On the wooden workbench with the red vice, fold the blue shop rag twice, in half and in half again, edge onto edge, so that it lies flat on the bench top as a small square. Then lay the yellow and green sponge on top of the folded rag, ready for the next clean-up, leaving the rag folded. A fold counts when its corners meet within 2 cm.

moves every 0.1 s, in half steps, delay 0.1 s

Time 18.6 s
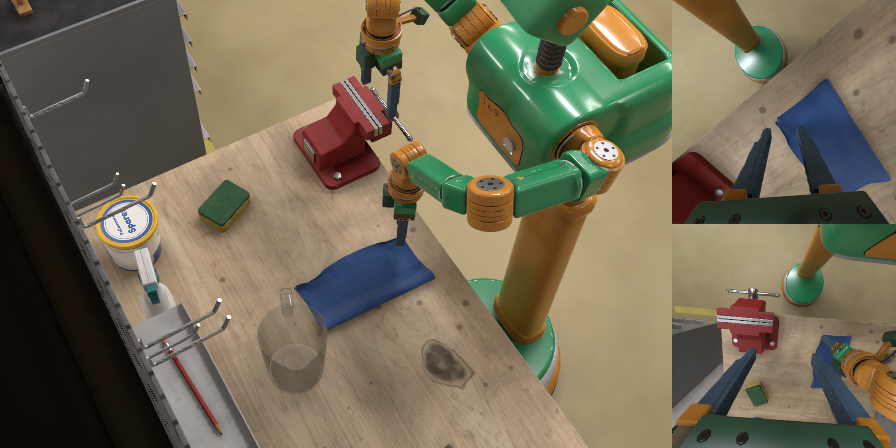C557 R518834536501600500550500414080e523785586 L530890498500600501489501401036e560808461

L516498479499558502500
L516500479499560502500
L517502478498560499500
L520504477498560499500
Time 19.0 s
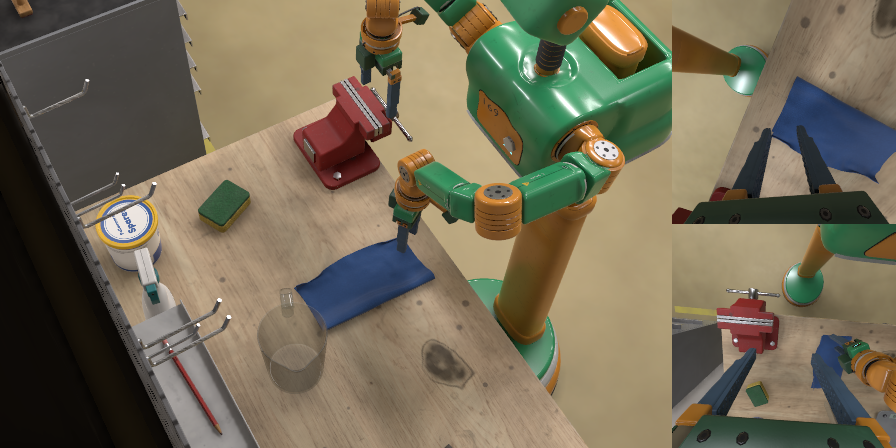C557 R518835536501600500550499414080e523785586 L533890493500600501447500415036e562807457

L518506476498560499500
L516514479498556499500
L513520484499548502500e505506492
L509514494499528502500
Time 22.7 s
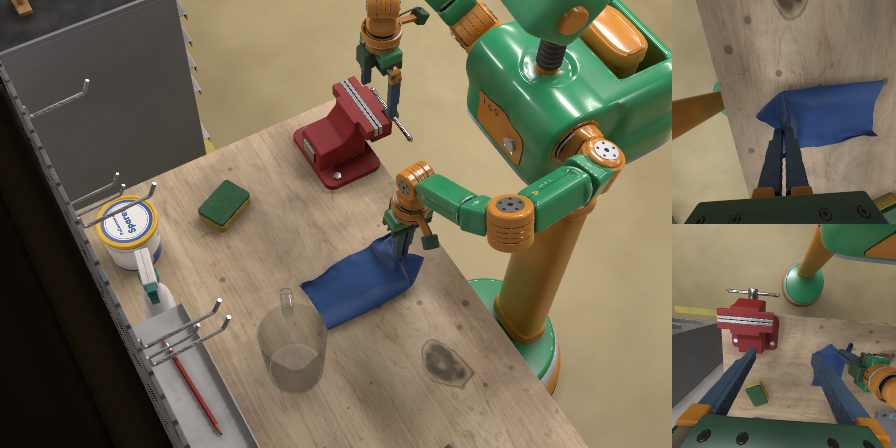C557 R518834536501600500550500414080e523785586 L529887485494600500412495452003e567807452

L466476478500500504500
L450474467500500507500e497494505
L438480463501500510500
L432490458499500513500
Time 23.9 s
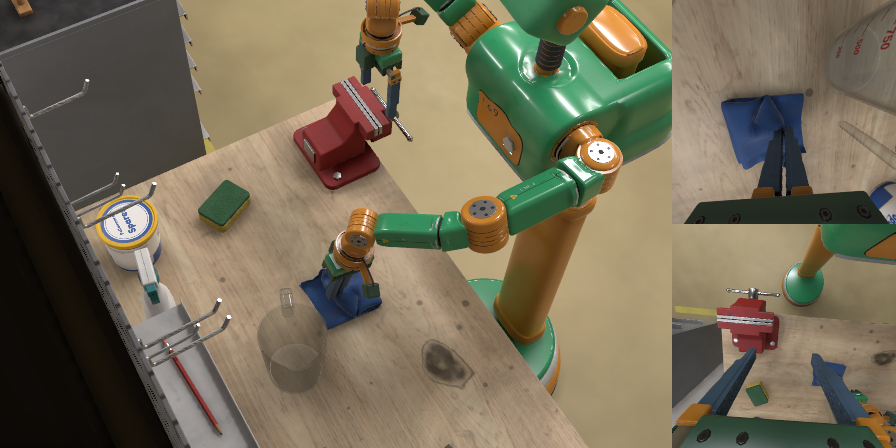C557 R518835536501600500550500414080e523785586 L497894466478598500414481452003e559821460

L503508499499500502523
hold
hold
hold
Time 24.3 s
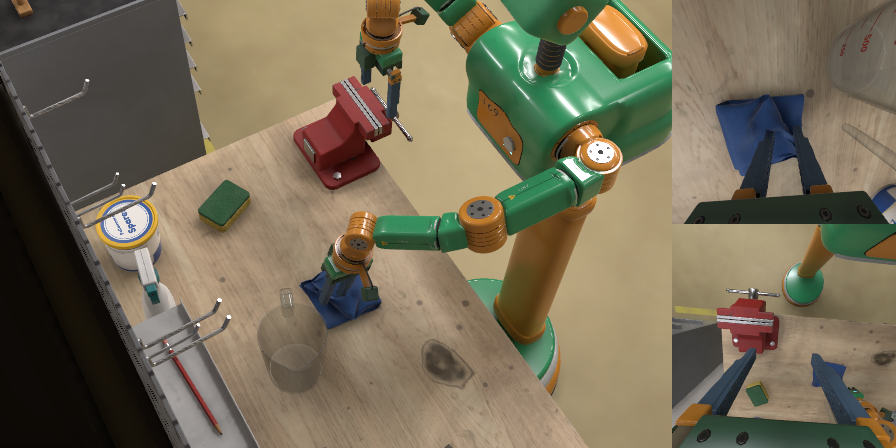C557 R518834536501600500550500414080e523785586 L496896466478597499414480453026e559823461

hold
hold
L503498499
L494498494500500504500
L485498490499500509500
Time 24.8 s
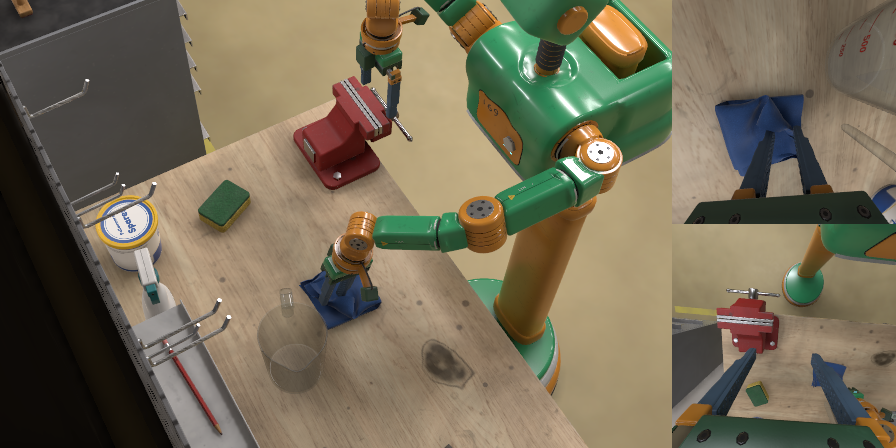C557 R518835536501600500550500414080e523785586 L496896466478597499414480452026e559823461

L480496487497500512500
L478496486496500517500
L480500487495498518500
L480504487496498517500
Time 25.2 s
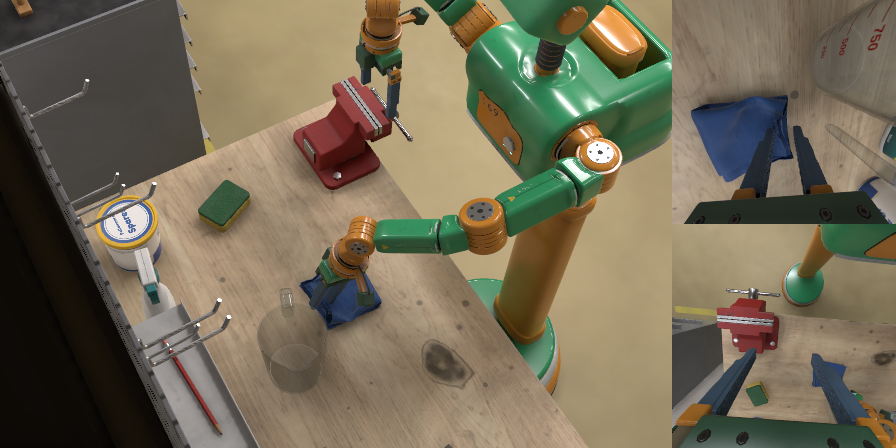C557 R518835536501600500550500414080e523785586 L491895463468595497417470453026e559824461

L483506486496500514500
L486508489496500509500
L493508493498500506500
L498506499
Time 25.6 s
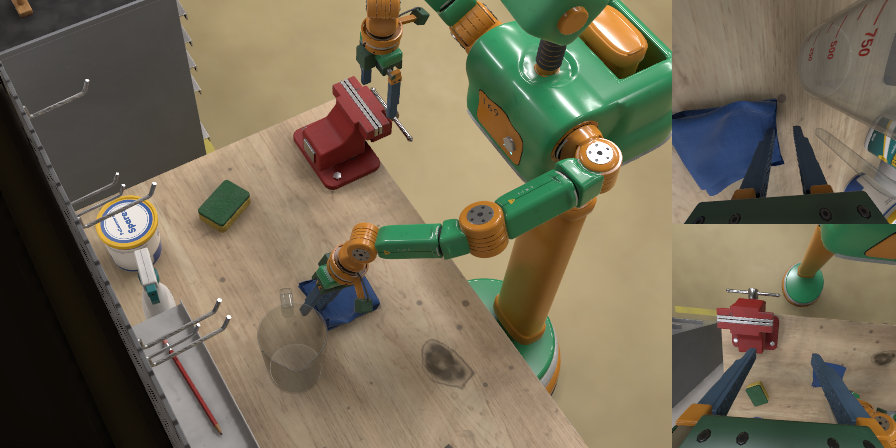C557 R518834536501600500550500414080e523785586 L487897461460592495420463453026e560826461

L503508499
hold
L501508498
hold
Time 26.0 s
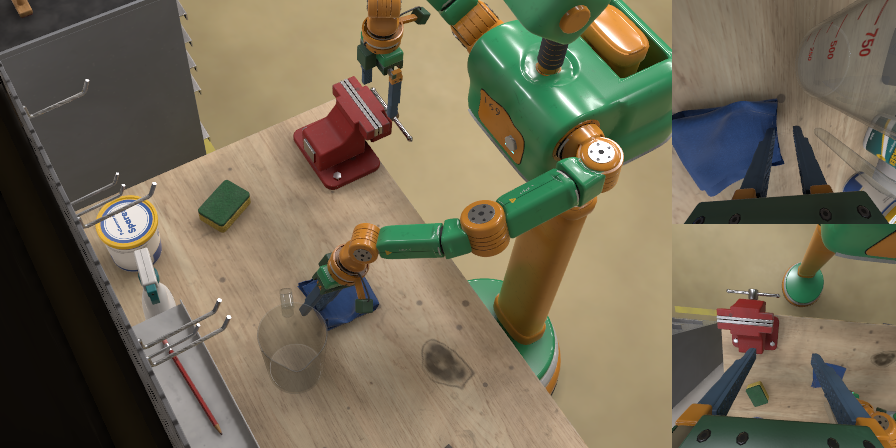C557 R518834536501600500550500414080e523785586 L486897461459591495420461454026e560826461

hold
L504490500502494501500e503482492
L509476504504486500500
L509474504511466502500
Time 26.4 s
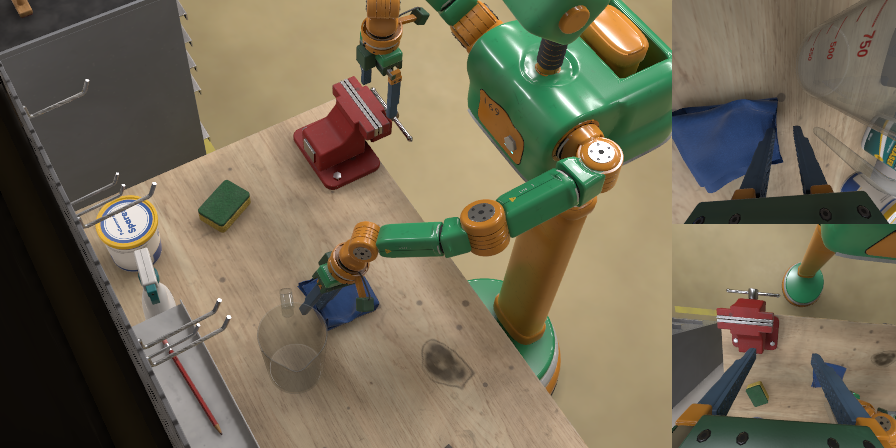C557 R518835536501600500550500414080e523785586 L487896461459591495421462452026e560825461

L511478505518448502500
L511484505521440504500
L509488504521438504519
L509490504521436504500
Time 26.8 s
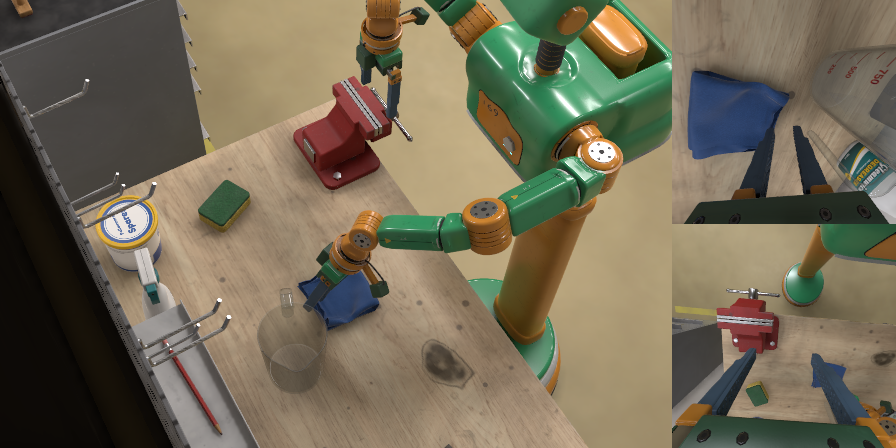C557 R518834536501600500550500414080e523785586 L488892461460591491443468425026e560820459

L509492504521436504523e495486508
L509492504520438506500
L511492505520438506500
L511494505519438508500
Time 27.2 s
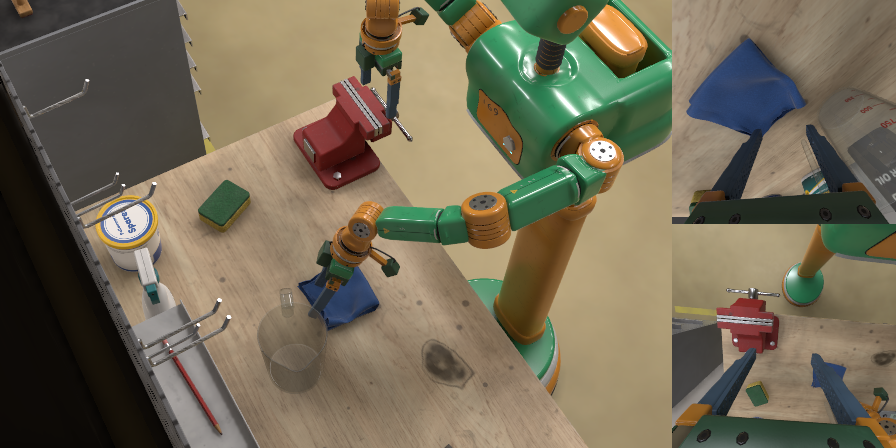C557 R518835536501600500550500414080e523784586 L489890462462592486491482402064e559817460

L513496506519436508500
L516498505521436509500
L516502505518442509503e500490504
L510514499510464507500
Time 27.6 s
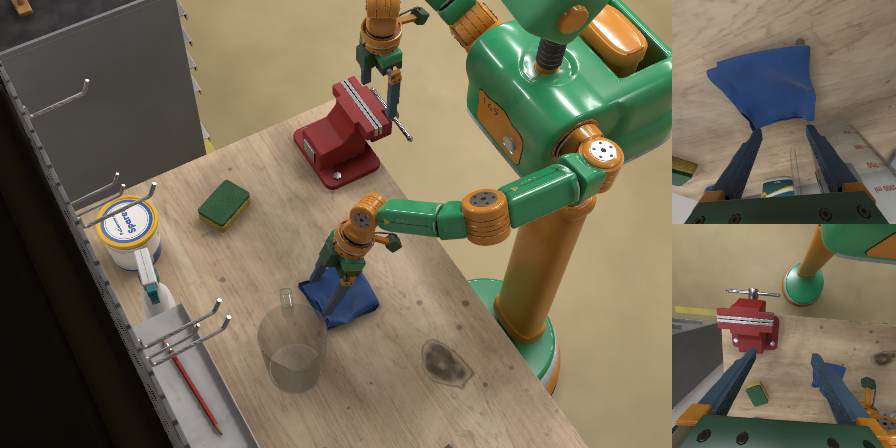C557 R518835536501600500550500414080e523784586 L491889463464592482538497407064e559816460

L503524495503486502506
L500528493
L500526493500500500505
L499520497
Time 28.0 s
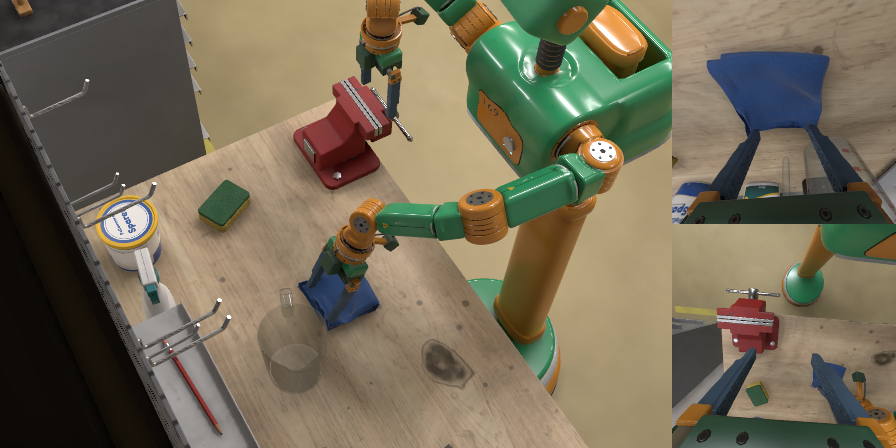C557 R518834536501600500550500414080e523785586 L491894462465592481548500412074e558818462

L499514502500500500505
L498512503
L499512502
L500510500
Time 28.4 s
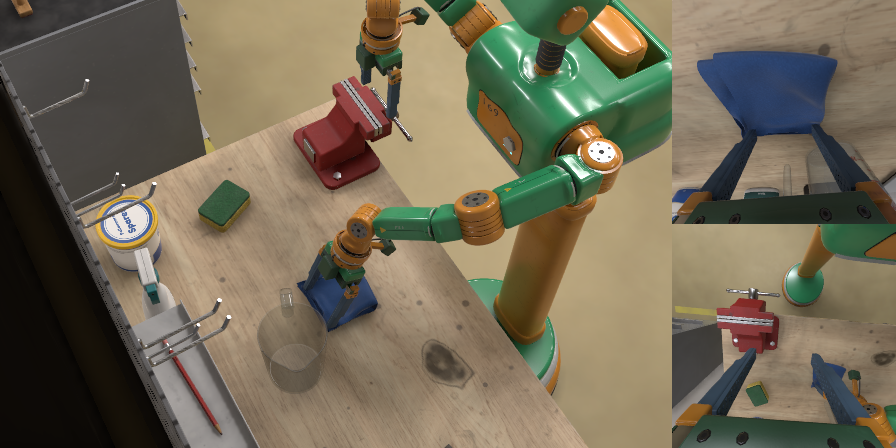C557 R518834536501600500550500414080e523785586 L490898463465592481548500412080e558821464

L502508501
hold
L503506499
hold
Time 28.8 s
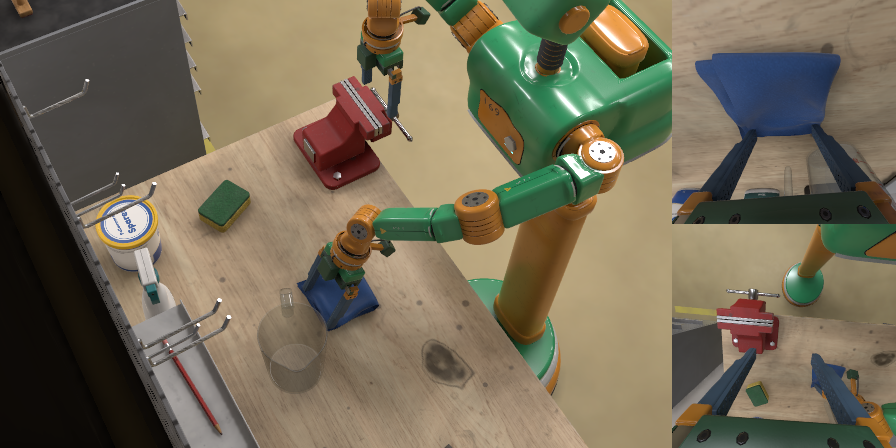C557 R518834536501600500551500414080e523785586 L490898463465591481548500412080e557823465

hold
R483512496499512502500 L508486503
R463526495497526505500 L514462504501500498500
R445536493493542507500 L527442496502502497500
R438542493490556508500 L543434485504502493500
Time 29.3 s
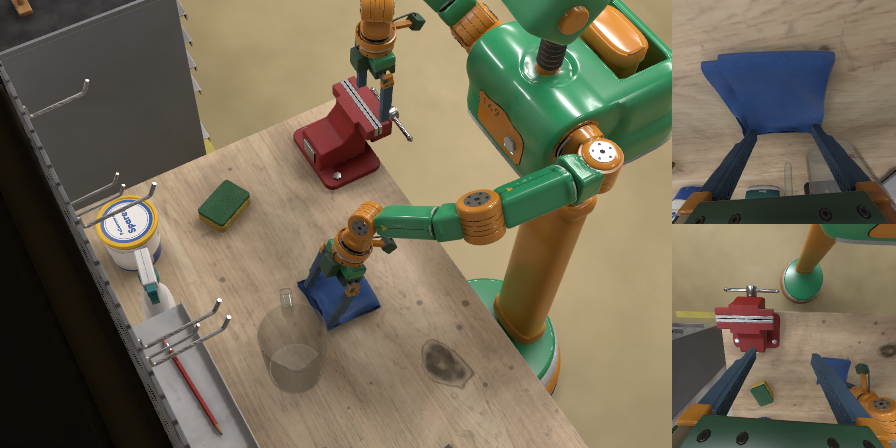C557 R515836535500600499545499411080e522786586 L491896463465592481548500412080e558820463

R439544491487566508500 L560442470507500490500
R439544491486570510500e493512503 L570452455507500485500e542460453
R441542492485572509500e491516503 L575460446509500482500e544468457
R442538494483572508500e487526506 L576462445510500480500
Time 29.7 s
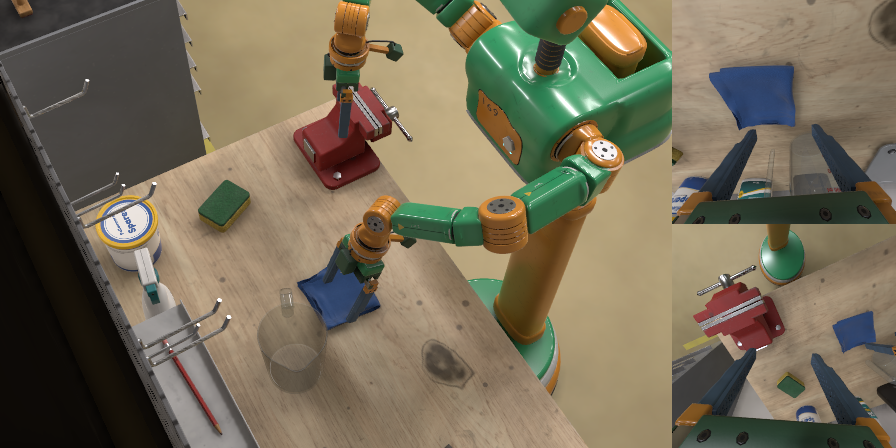C557 R500847533493599492497492400080e520790587 L502883457471595485547500412080e566809452

R445538493480572506500e487528506 L574462445510500478500
R445536493480572506500e487530506 L573462447510500478500
R447536494478572505500 L574464448510500480500
R448536495475570503500 L575464446510500480500
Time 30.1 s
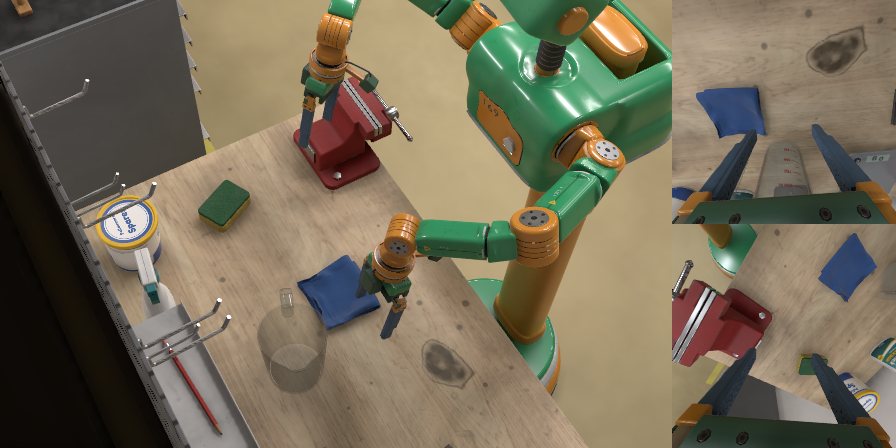C557 R487855531484598485448479417080e517796588 L517874445485599492547500412080e576805444

R449534493473570501500e489530502 L571464449506500483500
R448534495473570501500 L567468455505500484500
R447536494471568498500 L556474462505500489500
R446538496469566497500 L543480471503500492500
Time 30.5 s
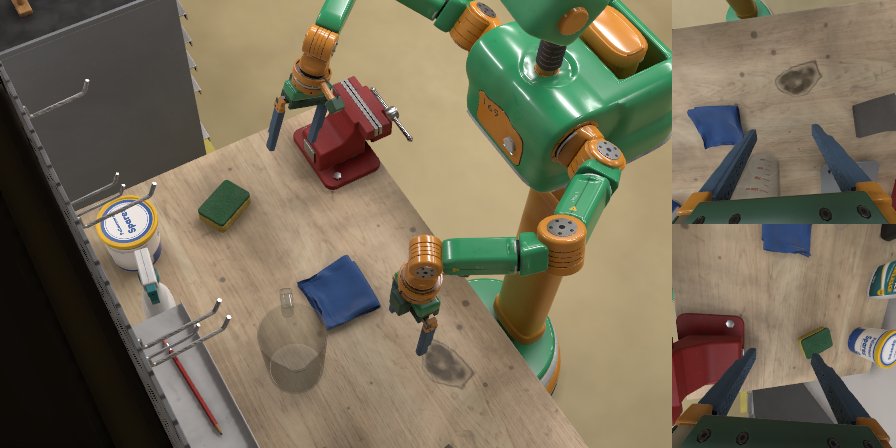C557 R477862530476595479417469454080e515802589 L529868435495600498547501412080e585803439

R444538495467566495500 L527488484
R442540494466566494500
R439546491466566494500
R436552489466564494500
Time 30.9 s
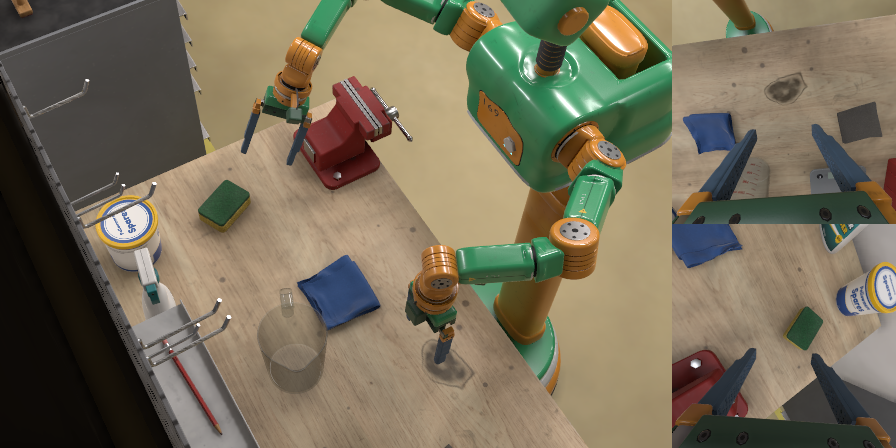C557 R463872528467590471406470513080e512807587 L536864430499600500547500412080e588802438

R442552486467554495500
R453552484472542496500
R469544485482526498500
R483532486491514499500
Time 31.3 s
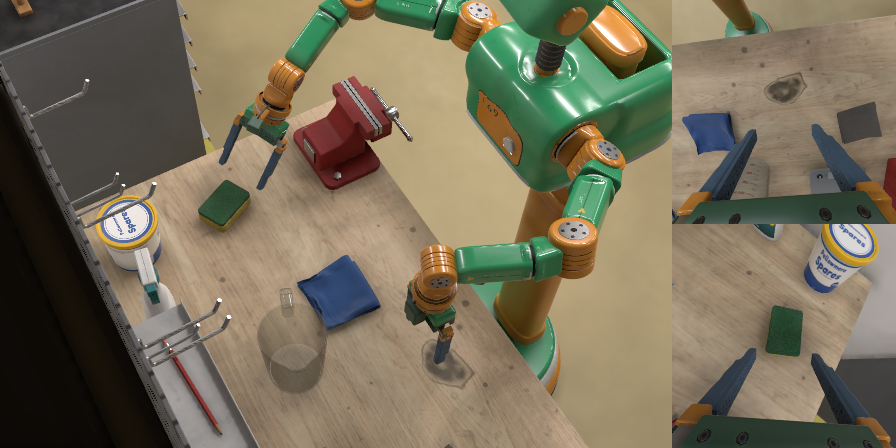C557 R450884525460585466418483555080e509815580 L536864430500600500547500412080e588802438

R493516493
R499504497
hold
hold
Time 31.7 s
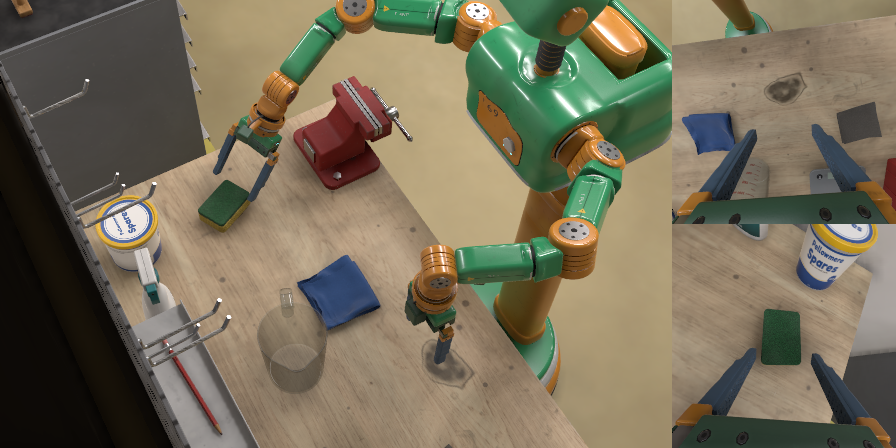C557 R447888522458584465421486560080e508818576 L536864430500600500547500412080e588802438

hold
hold
R506498502
hold
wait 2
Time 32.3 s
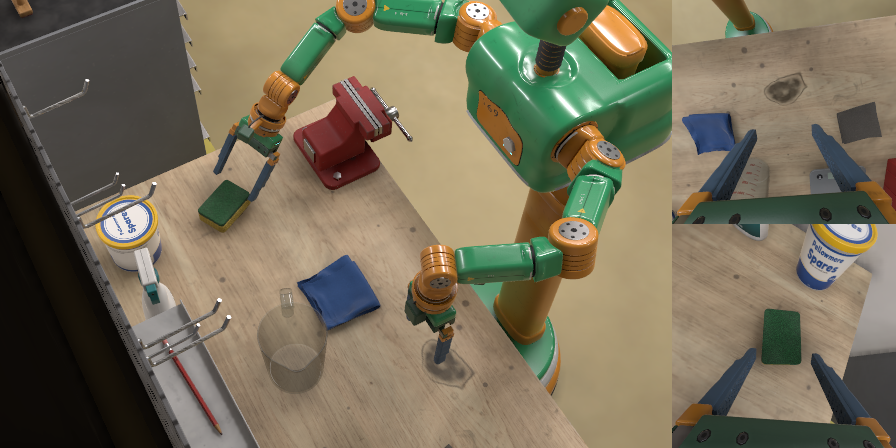C557 R448888523458584465421486560080e508818577 L536864430500600500547500412080e588802438

R498510492496496500500
R492520483489490498500
R488526478488488497500
R490528479489490498500
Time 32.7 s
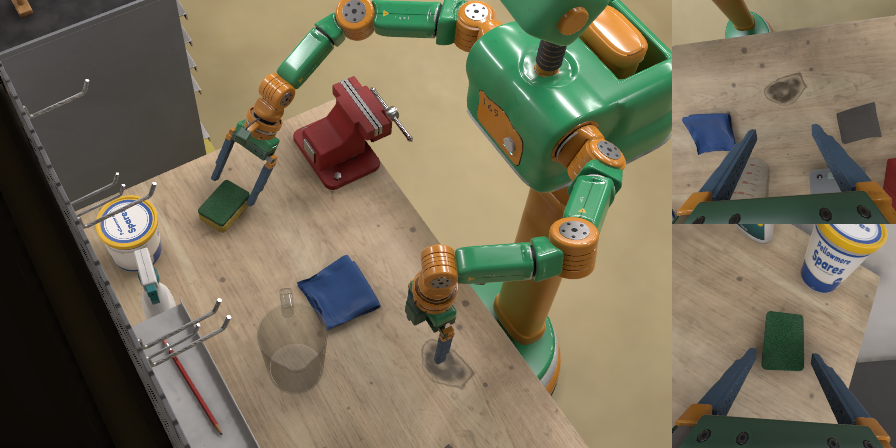C557 R446891520461582459418490557080e508821575 L536864430500600500547500412080e588802438

R492524483
R495520490
R499510494
hold
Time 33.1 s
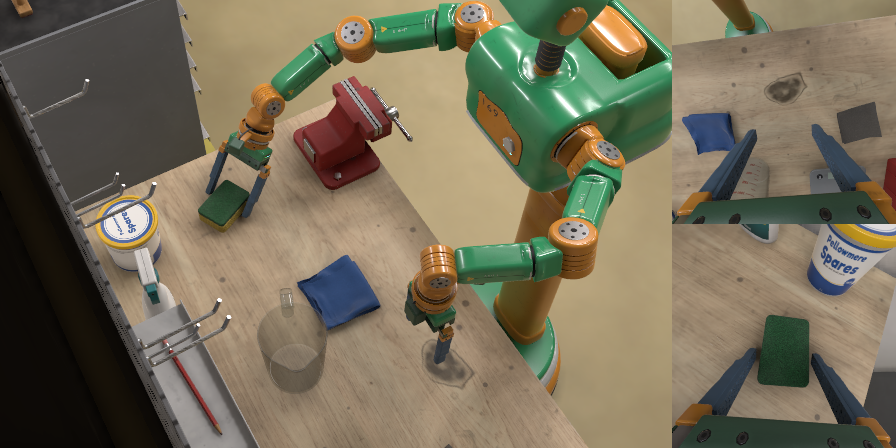C557 R444896517463581455417493555080e508829568 L536864430500600500547500412080e588802438

hold
R503498502500500500473
hold
hold
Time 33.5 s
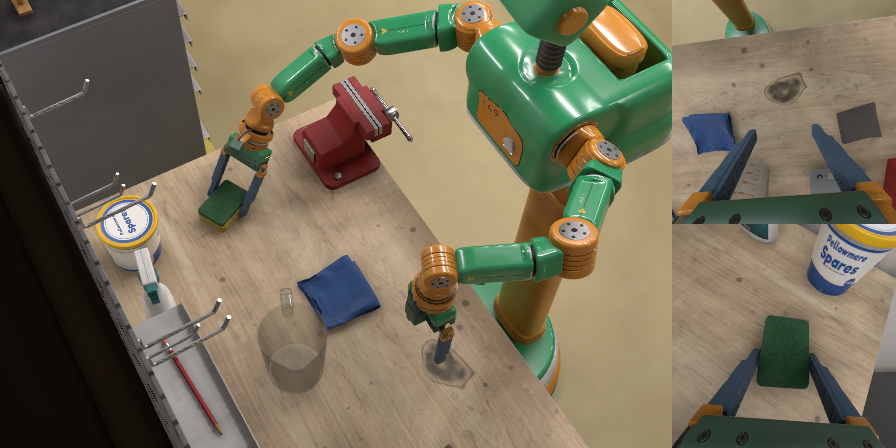C557 R443896517463581455417493555058e508829567 L536864430500600500547500412080e588802438

R506500502500500500496
hold
hold
R504498500
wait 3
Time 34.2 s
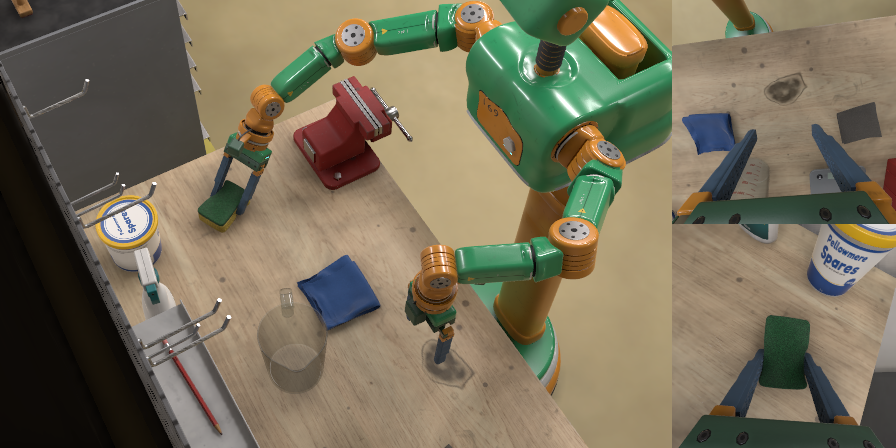C557 R443896517463581455417493555053e508829567 L536864430500600500547500412080e588802438

hold
hold
R506498502
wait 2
R514480511
R527460517
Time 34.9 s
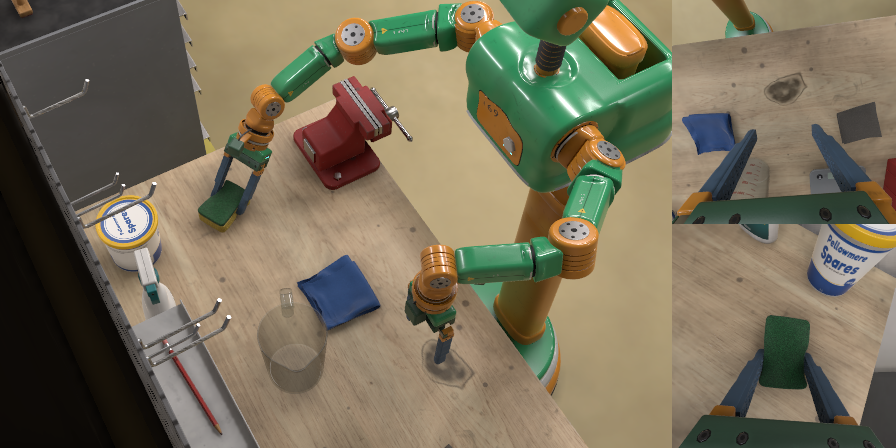C557 R444896517463581455417493555053e508829568 L536864430500600500547500412080e588802438

R550450504500506500500
R571454482500512500500
R579470456500514500500
R577486436501516498500
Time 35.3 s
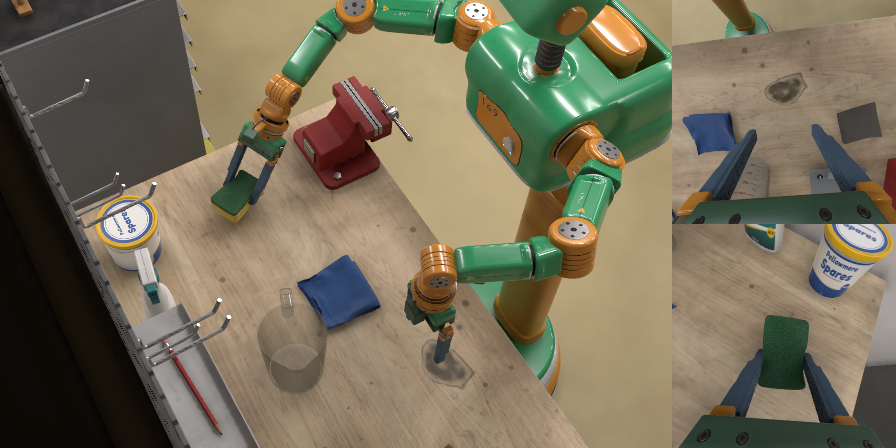C557 R453887517461581457419492558053e508818578 L536864430500600500547500412080e588802438

R575496425501520498500
R573498424498522499500
R572498425497520501500
R573496428497520501500
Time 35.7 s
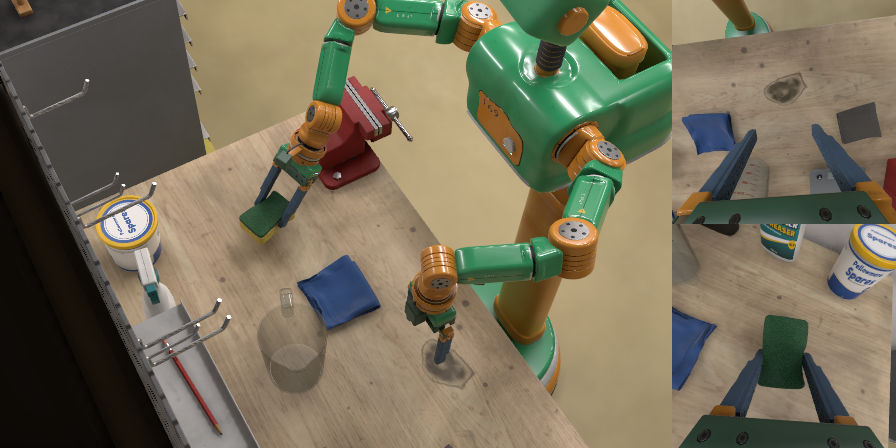C557 R467886504457582463427492567053e507813569 L536864430500600500547500412080e588802438

R574498429498522499500
R574498429498522499500
R574498426497520501500
R573500428497518501500
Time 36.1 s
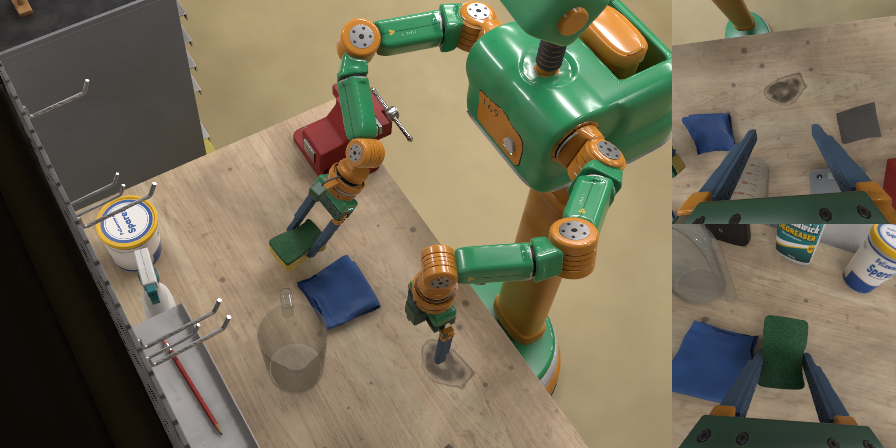C557 R485886487451582471440492580053e509815551 L537864430500600500547500412080e588802438

R567500434497514501500
R558502444497510501500
R543506456497506501500
R525508469497504501500
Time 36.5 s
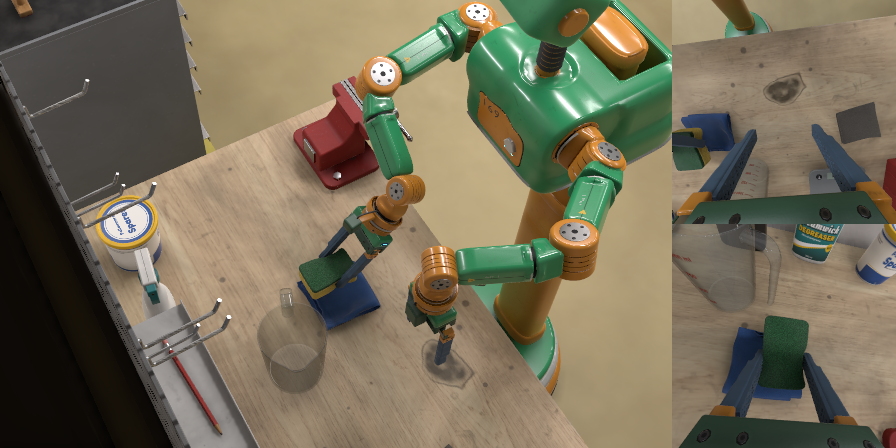C557 R498886473447582477450492586053e518819533 L537864429500600500547500412080e588802438

R511504486
hold
R501500503
hold
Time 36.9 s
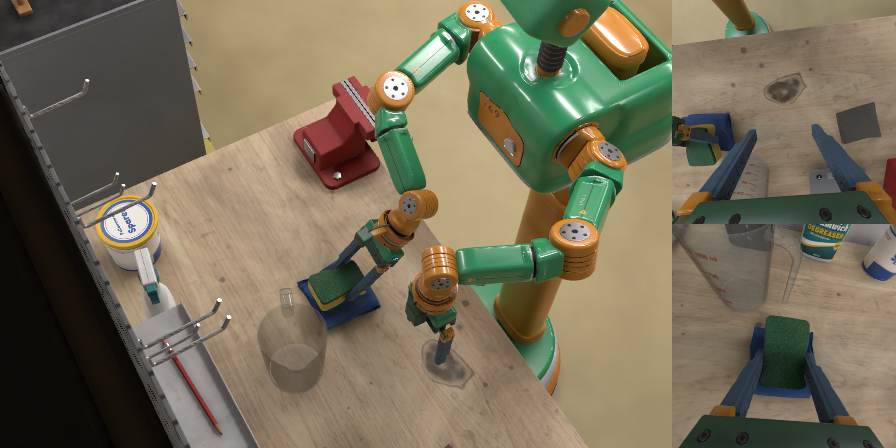C557 R503887467446581478452492588053e522821528 L537864430500600500547500412080e588802438

hold
R502514508
R503528514
R501532513
